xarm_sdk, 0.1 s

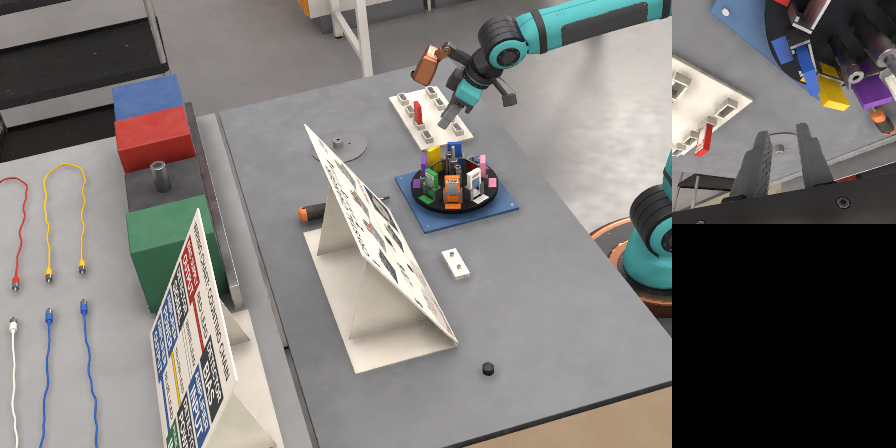R 571 22 990, 54 -13 -83, 24 97 1, 25. Camera 632 1678 2041, 10 -78 -62, -99 -3 -12
arm.set_servo_cartesian([571.0, 22.5, 990.0, 179.6, 33.4, 165.6])
arm.set_gripper_position(192)

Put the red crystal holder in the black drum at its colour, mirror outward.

arm.set_servo_cartesian([590.4, -29.2, 993.6, 180.0, 33.6, 145.8])
